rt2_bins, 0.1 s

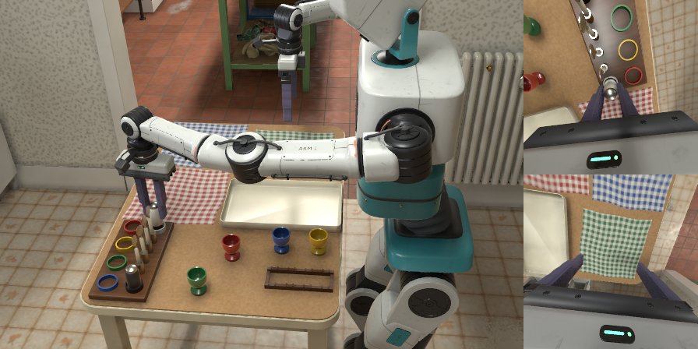R 331 -298 169, 0 0 -100, 0 -100 0, 128. L 632 98 74, 0 0 -100, 99 -13 0, 31. Base. Camera 157 1235 1017, 14 -80 -58, -99 -14 -5

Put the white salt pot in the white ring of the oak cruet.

0 128 128 128 128 128 128 0 128 128 126 128 128 128 202 128 128 128
